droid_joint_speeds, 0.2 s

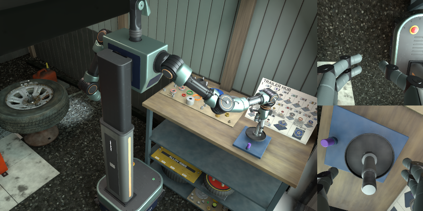R joints 22 55 57 48 -90 -53, 444 -671 967, 1 -3 -100, 89 45 0, 115, tips 0 -67 146, 12 66 147, -12 65 147. L joints -32 8 72 0 -41 89, 105 330 594, -2 12 -99, -8 -99 -12, 30, tips 0 24 145, 12 -23 147, -12 -23 147. Torso joints 821. Base. Camera -909 -865 2028, 64 46 -62, 61 -79 6

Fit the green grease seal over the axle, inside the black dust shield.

[0.03, 0.31, 0.46, 0.27, -0.44, 0.26, 0.21, 0.000, 0.019, -0.003, 0.000, -0.030, -0.003, 0.000, -0.030, -0.003, 0.00, 0.00, 0.00, 0.00, 0.00, 0.00, 0.76, 0.000, 0.000, 0.000, 0.000, 0.000, 0.000, 0.000, 0.000, 0.000, 0.000, 0.000, 0.000, 0.00]
